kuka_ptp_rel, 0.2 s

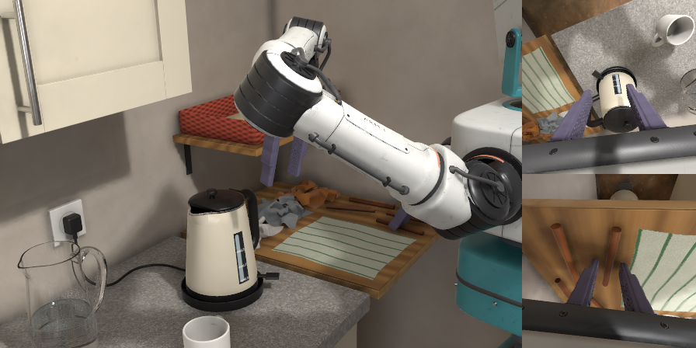R joints 13 22 -5 117 21 -94 11, 515 -281 18, 52 3 -85, -6 100 0, 36. L joints 146 50 -118 113 -65 85 -124, 426 229 309, 26 0 -97, -1 100 0, 60. Torso joints 403. Base. Camera -338 956 672, 71 -63 -33, -67 -74 -4

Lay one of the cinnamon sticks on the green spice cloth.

R: GRIP(33.4)
